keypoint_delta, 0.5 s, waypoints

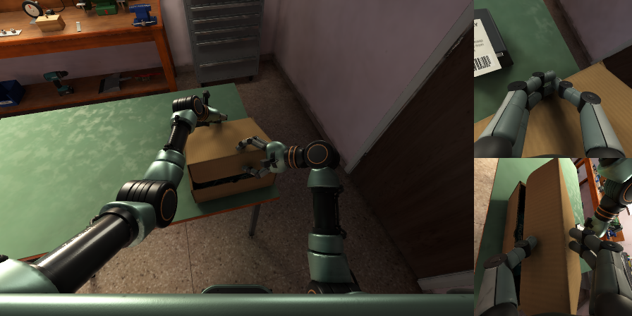R 23 537 386, -78 51 36, -17 -73 66, 50, tips 0 -34 146, 12 33 147, -12 33 147. L -70 608 632, 33 74 58, 94 -22 -25, 0, tips 0 6 145, 12 -4 147, -12 -3 146. Base. Head 0 54. Camera 733, 0 81 58, 100 0 0

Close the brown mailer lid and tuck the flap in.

R499516503497491517500491503t500501499i500500500 L502508497498503496498503496t500498499i500502500m500501500 B500500500
